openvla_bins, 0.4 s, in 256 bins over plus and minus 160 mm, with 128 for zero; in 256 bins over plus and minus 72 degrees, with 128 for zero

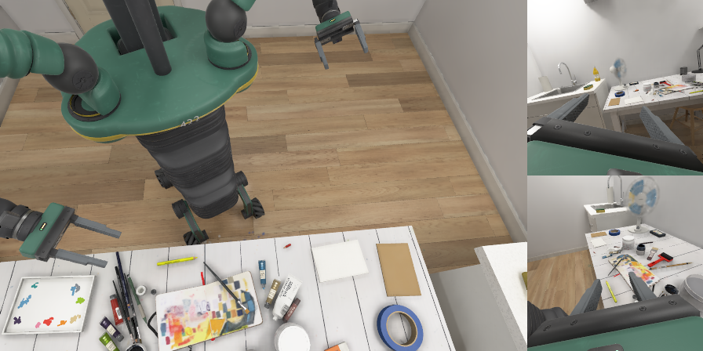R -357 167 617, 84 40 36, -13 81 -57, 59. L 252 -370 831, 17 91 -37, -91 29 29, 110. Base. Camera 1590, 3 -45 -89

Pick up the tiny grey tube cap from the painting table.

130 157 138 141 116 151 90 128 128 128 128 128 128 255 128 128 128
